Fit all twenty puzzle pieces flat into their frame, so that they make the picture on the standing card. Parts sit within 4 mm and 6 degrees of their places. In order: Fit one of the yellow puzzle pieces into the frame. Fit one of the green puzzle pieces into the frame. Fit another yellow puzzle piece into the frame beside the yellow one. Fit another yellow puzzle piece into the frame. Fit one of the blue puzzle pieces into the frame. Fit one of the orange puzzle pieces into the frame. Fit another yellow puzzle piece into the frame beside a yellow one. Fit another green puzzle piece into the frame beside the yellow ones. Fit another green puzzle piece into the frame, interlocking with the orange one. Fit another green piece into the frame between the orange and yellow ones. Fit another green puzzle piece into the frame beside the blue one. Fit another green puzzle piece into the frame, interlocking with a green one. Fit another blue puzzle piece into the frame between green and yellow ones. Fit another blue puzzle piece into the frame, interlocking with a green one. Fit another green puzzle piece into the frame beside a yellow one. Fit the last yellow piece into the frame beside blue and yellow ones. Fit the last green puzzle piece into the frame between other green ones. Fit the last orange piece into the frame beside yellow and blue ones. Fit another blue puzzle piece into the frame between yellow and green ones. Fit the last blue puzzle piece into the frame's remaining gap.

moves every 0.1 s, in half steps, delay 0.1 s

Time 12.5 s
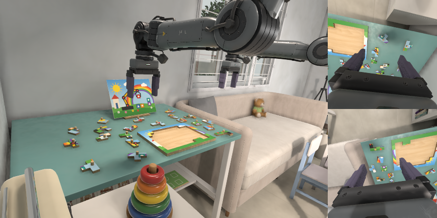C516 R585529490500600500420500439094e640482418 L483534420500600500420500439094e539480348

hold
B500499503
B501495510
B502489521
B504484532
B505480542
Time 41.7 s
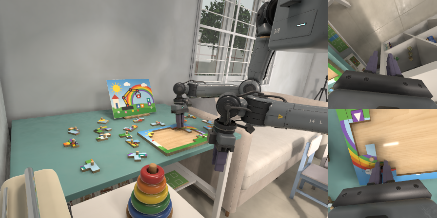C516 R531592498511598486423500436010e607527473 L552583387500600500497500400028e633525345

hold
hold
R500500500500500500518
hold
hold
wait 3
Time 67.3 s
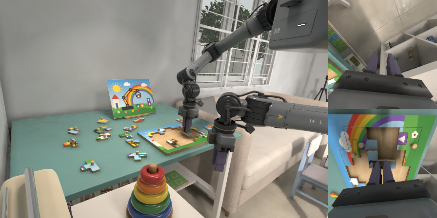C516 R537590479500600500575500434011e570486536 L552583387500600500497500400028e633525345

R500512502
R500514500
R500512498
R500508500
hold
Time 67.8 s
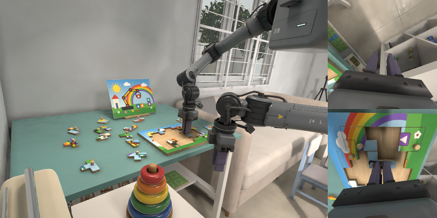C516 R537593479500600500575500434011e570487535 L552583387500600500497500400028e633525345

hold
R500500500
hold
R500500500500498500517
hold
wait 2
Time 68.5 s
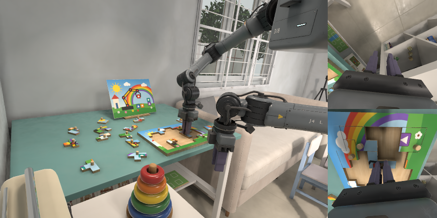C516 R537593479500600500576500434011e570487535 L552583387500600500497500400028e633525345

hold
hold
hold
R500492500
R500484502
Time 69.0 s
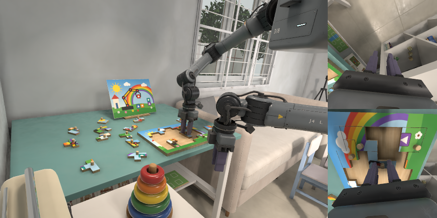C516 R537593479500600500575500434028e570487535 L552583387500600500497500400028e633525345

R499472512e500478516
R500464525
R500468551500498500500
R501478574500496500500
R501488591500494500500
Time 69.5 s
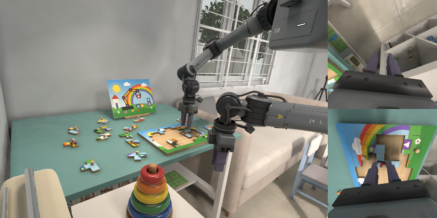C516 R537585487500600500576500435028e572482541 L552583386500600500497500400028e633525346

R502496599500494500500
R501500603498494500500
R501500603500494500500
R500500605500494500500
R499502600500494500500
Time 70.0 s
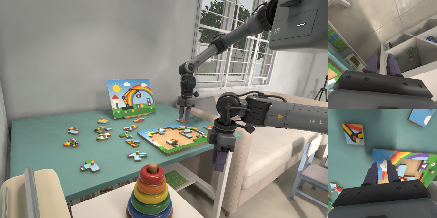C516 R537584515500600500580500440028e584473552 L552583387500600500497500400028e633525346

R499512590500494500500e517480514
R499520574500496500500
R499524547
R503524523500498500500
R502516509
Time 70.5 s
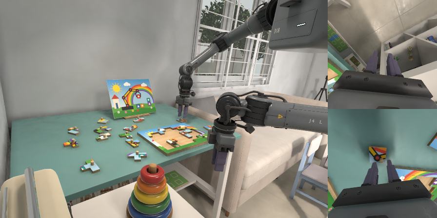C516 R537589535500600500582500443028e588469555 L552583387500600500497500400028e633525346

R500508502
hold
hold
hold
R500514502500500500472
R500526502
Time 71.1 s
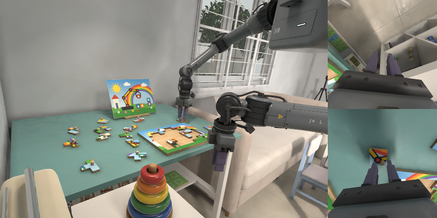C516 R537591535500600500582500443028e588470555 L552583387500600500497500400028e633525345

R500522498
R499510498
hold
R500500502
hold
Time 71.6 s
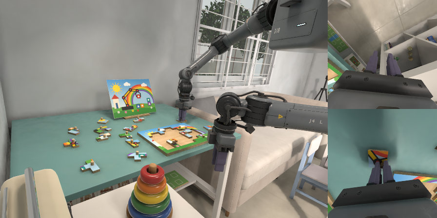C516 R537595535500600500582500443011e587473553 L552583387500600500497500400028e633525345

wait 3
R500492500
R500480500
R497464495
R493452484
R486456456500502500500
